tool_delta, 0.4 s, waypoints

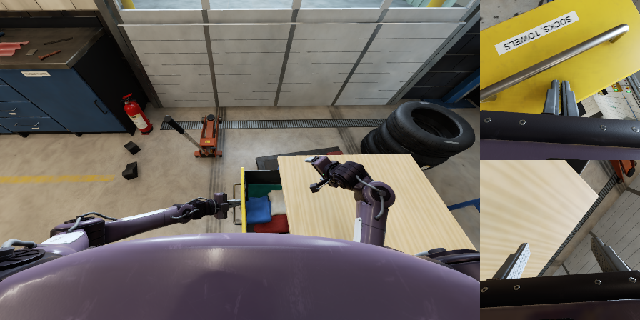R 317 599 328, -1 83 55, -65 -43 63, 91. L -7 789 245, 85 44 28, -2 -51 86, 3. Base. Head 0 58. Camera 1529, 0 85 53, 100 0 0

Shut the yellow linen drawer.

R500500500 L473499541499500500504 B499499500
